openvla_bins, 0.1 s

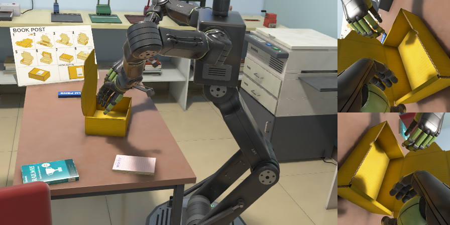R -241 -113 1798, -56 72 42, -19 38 -91, 42, tips 15 19 125, 21 75 126, 4 75 125, -12 75 122, -28 77 110. L -245 -16 1585, -56 79 27, 16 42 -89, 42, tips 15 -19 124, 21 -75 125, 4 -75 125, -13 -75 122, -27 -78 109. Base. Camera 762, 8 -91 -40

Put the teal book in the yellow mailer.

128 128 128 128 128 128 110 128 128 128 128 128 128 128 128 128 128 128 128 128 128 128 128 128 128 128 128 128 193 128 140 127 128 115 126 128 118 127 128 121 128 128 125 128 128 128 128
